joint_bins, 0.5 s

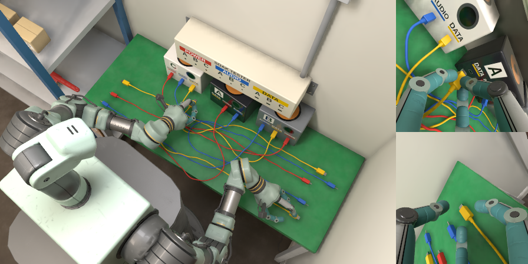R joints 8 8 -18 88 1 -127 -40, 411 -372 45, 8 -81 -58, -6 57 -82, 44, tips 0 -30 147, 26 15 147, -26 15 146. L joints 24 29 -71 108 -2 -88 -73, 503 126 98, 87 4 -50, 50 0 87, 7, tips 0 5 145, 18 -6 147, -9 -4 147. Torso joints 485. Base. Camera 60 -323 1372, 27 26 -93, 63 -77 -3

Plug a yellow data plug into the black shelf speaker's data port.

128 128 128 128 128 128 128 80 128 128 128 128 128 128 128 128 128 144 106 119 71 116 166 131 0 128 125 127 125 129 125 131 130 126 128 128 128 128
